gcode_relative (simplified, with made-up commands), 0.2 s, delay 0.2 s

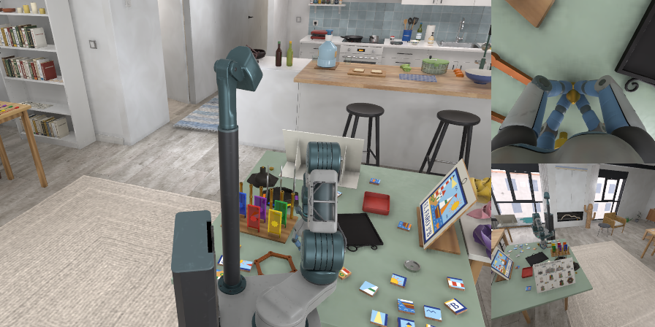R 255 408 827, 1 0 -100, 84 -55 1, 11, tips 0 -15 157, 16 0 156, 0 15 157, -15 0 157. Base. Camera -118 -707 1801, 10 89 -45, 99 -12 0

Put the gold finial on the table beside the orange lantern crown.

G91 G1 X0.0 Y0.0 Z0.0 A0.0 B0.0 C0.0 S13.6
M100 (thumb) 0.0 -12.0 5.0
M100 (index) 17.1 0.0 8.5
M100 (middle) 0.0 18.6 9.0
M100 (ring) -19.1 0.0 9.5
